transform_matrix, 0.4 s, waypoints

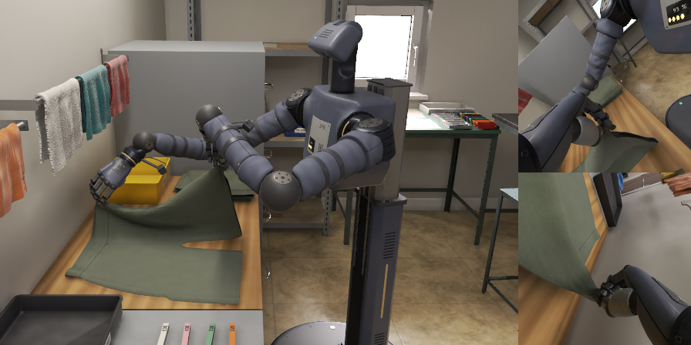R 756 -224 119, 53 -31 -79, 50 87 -1, 0, tips 23 47 122, 22 62 127, 4 53 124, -12 51 122, -28 53 110. L 402 -51 249, -7 -15 -99, 41 90 -16, 0, tips 9 -50 120, 21 -52 124, 4 -61 127, -13 -52 122, -28 -54 110. Base. Camera 777 1340 731, -31 -89 -33, -95 33 1
right matrix: -0.684 0.497 0.534 0.756 0.386 0.868 -0.313 -0.224 -0.619 -0.008 -0.785 0.119; gripper: 0.000; thumb: 0.023 0.047 0.122; index: 0.022 0.062 0.127; middle: 0.004 0.053 0.124; ring: -0.012 0.051 0.122; little: -0.028 0.053 0.110
left matrix: -0.908 0.414 -0.067 0.402 0.419 0.896 -0.148 -0.051 -0.002 -0.162 -0.987 0.249; gripper: 0.000; thumb: 0.009 -0.050 0.120; index: 0.021 -0.052 0.124; middle: 0.004 -0.061 0.127; ring: -0.013 -0.052 0.122; little: -0.028 -0.054 0.110
base: 0.000 0.000 0.000

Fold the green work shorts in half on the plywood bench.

right matrix: -0.681 0.504 0.531 0.756 0.392 0.864 -0.317 -0.224 -0.619 -0.008 -0.786 0.121; thumb: 0.018 0.057 0.117; index: 0.021 0.045 0.121; middle: 0.004 0.052 0.123
left matrix: -0.905 0.419 -0.071 0.404 0.425 0.892 -0.152 -0.050 -0.001 -0.167 -0.986 0.262; thumb: 0.020 -0.076 0.104; index: 0.020 -0.035 0.115; middle: 0.005 -0.045 0.119; ring: -0.012 -0.052 0.122; little: -0.027 -0.053 0.109
